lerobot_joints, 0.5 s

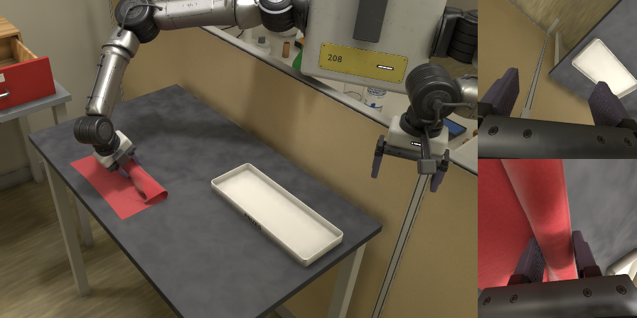R joints 53 78 -90 84 103 -77 -60, 316 -551 34, -41 24 -88, -76 44 48, 39. L joints 91 39 -82 114 94 -97 76, 460 141 328, 0 0 -100, 0 -100 0, 94. Torso joints 369. Base. Camera 1221 71 876, -76 -25 -60, -34 94 4
{"right_j1.pos": 52.9, "right_j2.pos": 78.1, "right_j3.pos": -89.9, "right_j4.pos": 83.9, "right_j5.pos": 102.9, "right_j6.pos": -77.2, "right_j7.pos": -60.2, "right_grip.pos": 42, "left_j1.pos": 90.9, "left_j2.pos": 39.0, "left_j3.pos": -82.1, "left_j4.pos": 114.4, "left_j5.pos": 94.1, "left_j6.pos": -97.4, "left_j7.pos": 75.7, "left_grip.pos": 100, "t1.pos": 369.4, "forward.pos": 0.0, "left.pos": 0.0, "turn_left.pos": 0.0}

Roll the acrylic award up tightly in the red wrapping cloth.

{"right_j1.pos": 50.5, "right_j2.pos": 86.7, "right_j3.pos": -90.1, "right_j4.pos": 100.8, "right_j5.pos": 83.9, "right_j6.pos": -56.7, "right_j7.pos": -44.9, "right_grip.pos": 56, "left_j1.pos": 90.9, "left_j2.pos": 39.1, "left_j3.pos": -82.2, "left_j4.pos": 114.5, "left_j5.pos": 94.1, "left_j6.pos": -97.4, "left_j7.pos": 75.7, "left_grip.pos": 100, "t1.pos": 369.2, "forward.pos": 0.1, "left.pos": 0.0, "turn_left.pos": 0.0}
